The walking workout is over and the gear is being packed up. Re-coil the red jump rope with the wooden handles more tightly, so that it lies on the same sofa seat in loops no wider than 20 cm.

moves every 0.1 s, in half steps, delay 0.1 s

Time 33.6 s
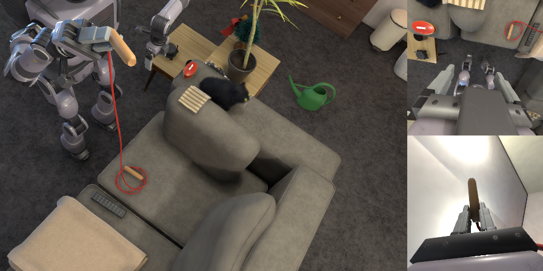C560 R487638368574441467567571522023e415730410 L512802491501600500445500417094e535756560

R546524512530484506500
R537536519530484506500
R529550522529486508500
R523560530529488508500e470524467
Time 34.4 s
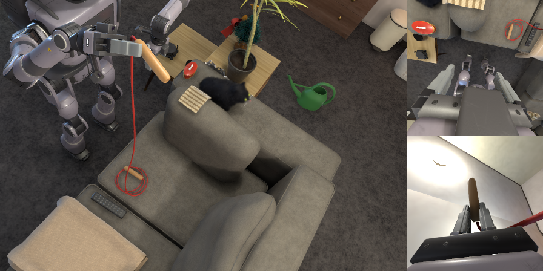C560 R501656377585463462553557563023e412734407 L512802491501600500445500417094e535757560

R497596550531492509500
R495600549531492509500
R496602547529494508500e469536478
R500606545529494508500e471532481
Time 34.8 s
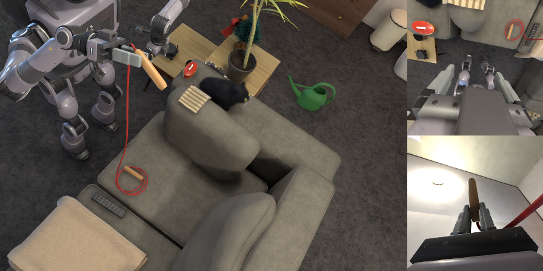C560 R501676387589477460546545577023e405742401 L512802491501600500445500417094e535757560

R504610540531496509500
R508612533530496511500
R514610525530498511500
R521610520530498511500
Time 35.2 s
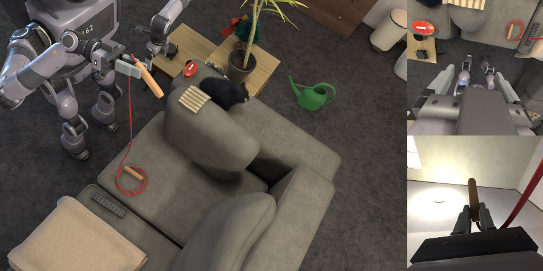C560 R501699395591491459542530586023e400750397 L512802491501600500445500417094e535756560

R528612512530500511500e504528493
R531612505530500511500e507528495
R532610498529502513500e509526496
R531610496529502513500e511526496
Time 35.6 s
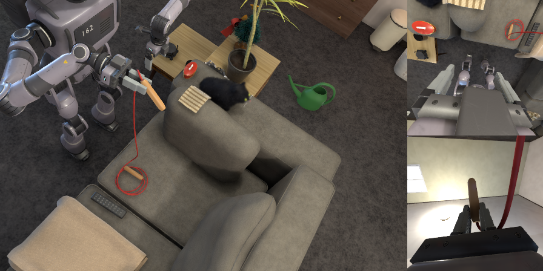C560 R507722398591506459540513591023e401756395 L512802491501600500445500417094e535756560

R525606490528502512500
R521606486529504513500
R509602482529506514500
R500600482529506514500
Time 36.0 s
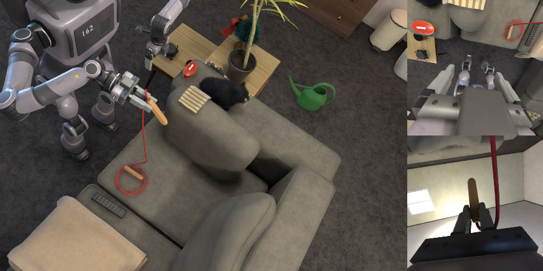C560 R512745396589522460541497591023e403763395 L512801491501600500445500417094e535757560

R485598481529508514500
R472596479529508514500e467522494
R463590481527508514500
R454586485527510514500
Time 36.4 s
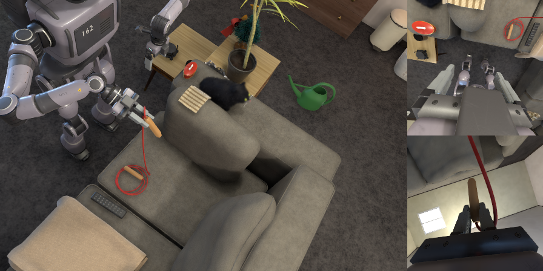C560 R510766392584539462547482587023e399769394 L512801491501600500445500417094e535756560

R448580492529512514500
R446570495527512514500
R449558503525512513500
R453548510523512512500
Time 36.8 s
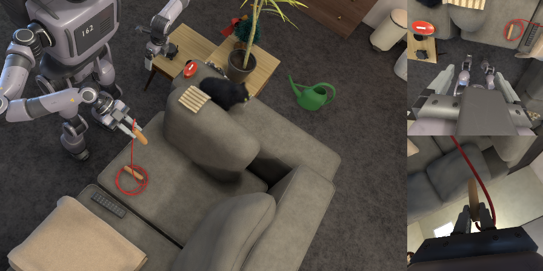C560 R500782390577554466555471578023e391772393 L512802491501600500445500417094e535756560

R464532513518510509500
R476520512512506506500
R487510507507504504500
hold
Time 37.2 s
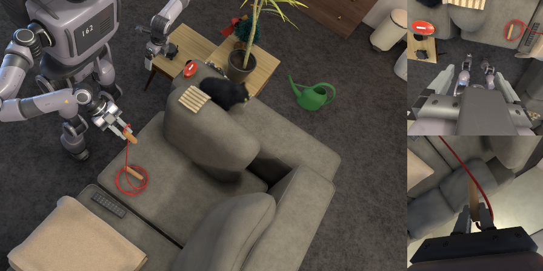C560 R492790392571563468563464569023e386773394 L512802491501600500445500417094e535756560

R500500500
hold
R500498500
hold
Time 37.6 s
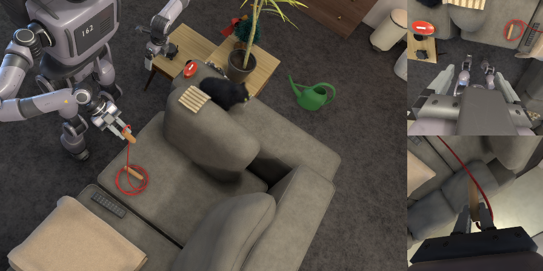C560 R492791392570564469563464568023e385773394 L512802491501600500445500417094e535756560

R500502500 L500502500
R500510500e498504499 L500510500e500512500
R500520500e500516500 L500522500e500524500
R500530500e500530500 L500532500e500534500
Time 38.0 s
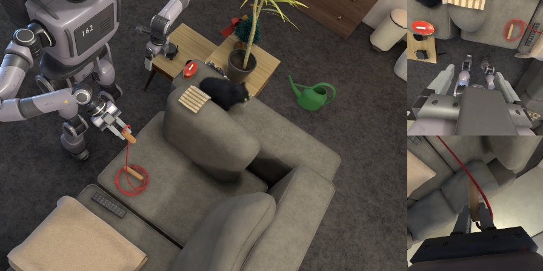C560 R492792392570564469563464569023e385774394 L512802491501600500445500417094e535757560

R500540500e500540500 L500538500e500538500
R500550500e500544500 L500548500e500546500
R500556500e498550499 L500558500e502552501
R500550500e500546500 L500552500e502548501
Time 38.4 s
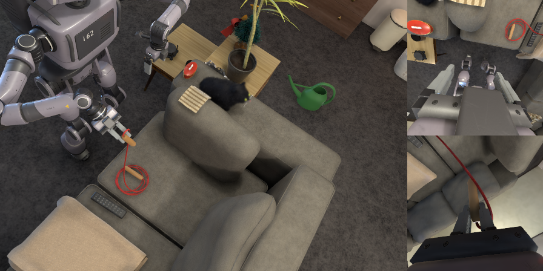C560 R492800392570564469563464569023e385781394 L512811491501600500445500417094e535765560

R500540500e500540500 L500540500e500540500
R500538500e500538500 L500536500e500538500
R500538500e500540500 L500538500e500538500
R500538500e500538500 L500538500e500538500
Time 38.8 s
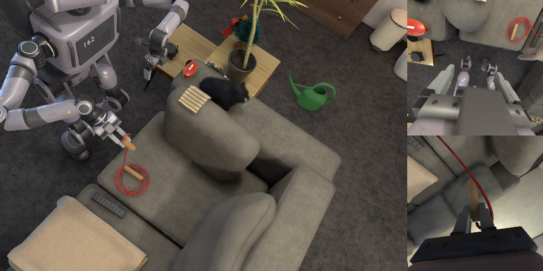C560 R492809392571564469563464569023e385790394 L512820491501600500445500417094e536775560

R500536500e500538500 L500538500e500538500
R500536500e500538500 L500538500e500538500
R500538500e500538500 L500536500e500538500
R500538500e500538500 L500538500e500538500
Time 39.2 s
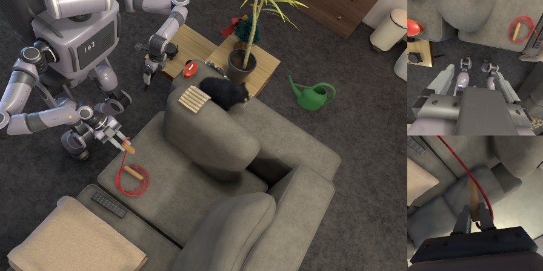C560 R492817392570564469563464569023e385799394 L512829491501600500445500417094e536783560

R500538500e500538500 L500538500e500538500
R500536500e500538500 L500538500e500538500
R500536500e500538500 L500536500e500536500
R500536500e500536500 L500536500e500536500
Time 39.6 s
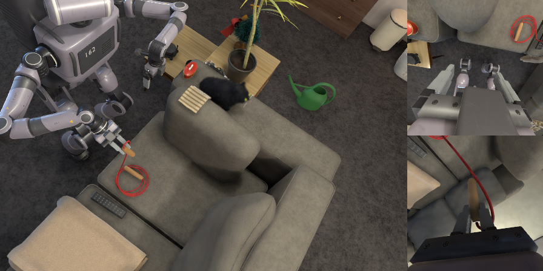C560 R492826392570564469563464569023e385807394 L512837491501600500445500417094e536791560

R500536500e500534500 L500536500e500536500
R500536500e500536500 L500536500e500536500
R500534500e500536500 L500534500e500534500
R500532500e500534500 L500532500e500532500
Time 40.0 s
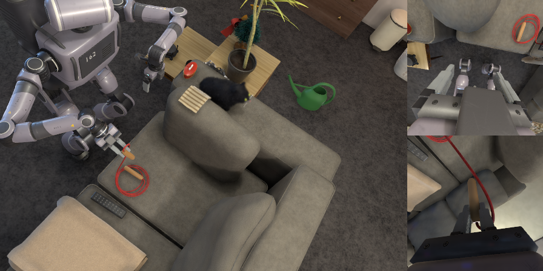C560 R492833392570564469563464568023e385814394 L512844491501600500445500417094e536798560

R500530500e500532500 L500532500e500532500
R500530500e500532500 L500532500e500532500
R500532500e500532500 L500530500e500532500
R500532500e500532500 L500532500e500532500
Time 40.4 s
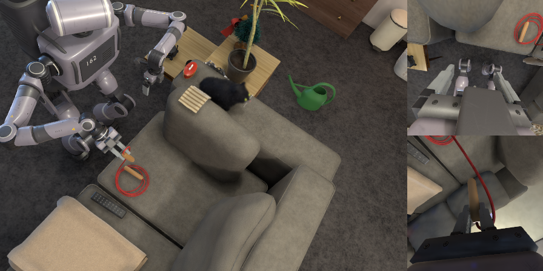C560 R492840392570564469563464569023e385821394 L512851491501600500445500417094e536805560

R500530500e500532500 L500530500e500532500
R500524500e500528500 L500524500e498528499
R500514500e502522501 L500514500e498520499
hold
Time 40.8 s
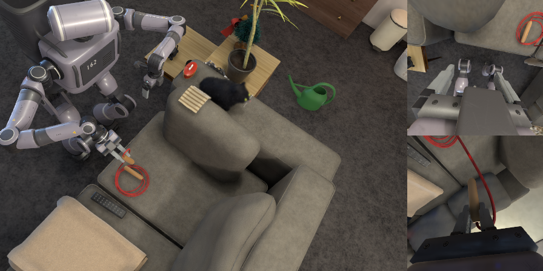C560 R492846392570564469563464569023e385828394 L512857491501600500445500417094e536812560

hold
hold
hold
hold
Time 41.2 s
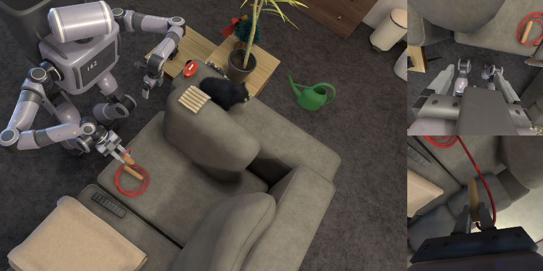C560 R492847392570564469563464568023e385829394 L512858491501600500445500417094e535813559

hold
R492506507504502502500
R485512517509506505500
R478512529514510507500
R477508542520512510500
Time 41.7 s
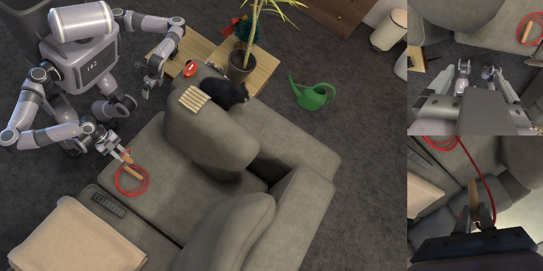C560 R490848394569565469565463566023e385829394 L512858491501600500445500417094e535813559

R481502555523516512500
R485498564522518514500
R490494569524518514500
R496492570524518514500
